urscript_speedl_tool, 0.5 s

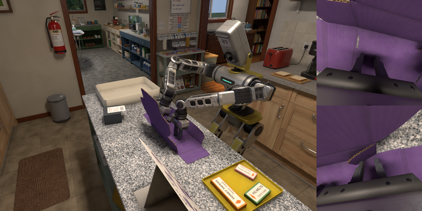R -14 658 1017, -36 92 -18, -45 0 89, 30. L 102 673 894, -10 99 -5, -45 0 89, 30. Base. Camera 1529, 0 47 88, 100 1 0

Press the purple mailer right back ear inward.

speedl(in_tool([0.009, 0.023, -0.168, 0.01, -0.02, -0.01]), a=5) # right
rq_move(185) # right
speedl(in_tool([0.000, 0.000, 0.000, 0.00, 0.00, 0.00]), a=5) # left
rq_move(185) # left
set_base([0.000, 0.000, 0.000])
